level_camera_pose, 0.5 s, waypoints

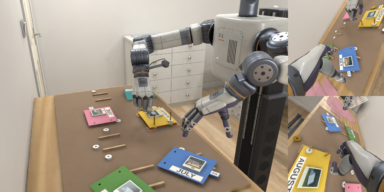R 6 444 895, 0 100 0, 11 0 -99, 19, tips 17 23 106, 17 71 108, 6 43 74, -10 40 66, -21 39 59. L 173 371 623, 0 100 0, 97 0 -24, 96, tips 15 12 123, 21 -106 124, 4 -106 125, -13 -107 122, -28 -104 102. Base. Camera 518, -1 39 92, 100 2 0
R501611474500600500511500401019t500500500i500500500m500500500r500500500l500500500 L543593406500600500597500476096t500500500i500500500m500500500r500500500l500500500 B500500500

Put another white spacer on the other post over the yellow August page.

R461617467500600500467500406019l501501499
